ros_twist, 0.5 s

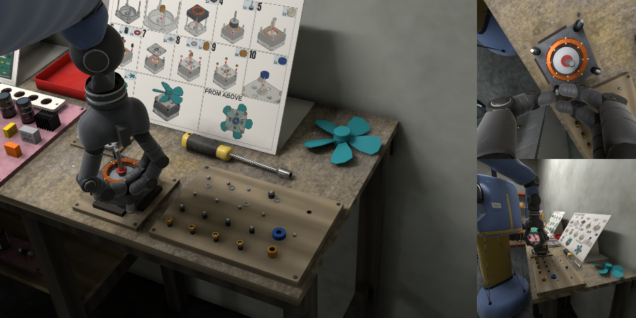R 625 -51 50, -1 0 -100, 90 43 -1, 1, tips 0 -13 159, 15 13 161, -15 9 159. Camera 787 -917 766, 2 79 -62, 99 -9 -7

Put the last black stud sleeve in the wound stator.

twist: {linear: {x: 0.000, y: 0.000, z: 0.000}, angular: {x: 0.00, y: 0.00, z: 0.00}}
gripper: {position: 0.012}
thumb: {thumb_x: 0.000, thumb_y: -0.012, thumb_z: 0.001}
index: {index_x: 0.000, index_y: 0.014, index_z: 0.002}
middle: {middle_x: 0.000, middle_y: 0.015, middle_z: 0.002}
